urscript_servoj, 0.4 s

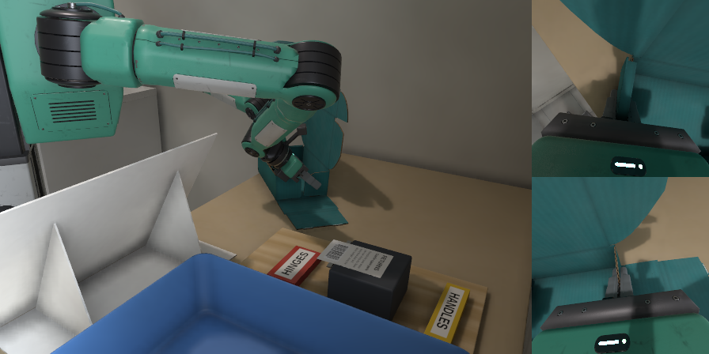R joints 85 22 -124 107 22 -74 120, 615 -96 42, 75 -8 -66, -11 -99 0, 2. L joints 64 35 -88 99 43 -69 66, 627 127 21, 42 -4 -91, -12 -99 -1, 13. Torso joints 651. Base. Camera 104 -1077 511, 32 87 -38, 94 -35 0
servoj([1.4796, 0.3897, -2.1708, 1.8589, 0.3767, -1.2875, 2.0912]) # right
rq_move(250) # right
servoj([1.1095, 0.6035, -1.5429, 1.7305, 0.7504, -1.2088, 1.1464]) # left
rq_move(225) # left
set_torso([0.651])
set_base([0.000, 0.000, 0.0000])

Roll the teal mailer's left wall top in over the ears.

servoj([1.4762, 0.3857, -2.1766, 1.8586, 0.3538, -1.3054, 2.1016]) # right
rq_move(255) # right
servoj([1.0895, 0.5974, -1.5536, 1.7069, 0.7236, -1.1815, 1.1594]) # left
rq_move(234) # left
set_torso([0.649])
set_base([0.000, 0.000, -0.0001])
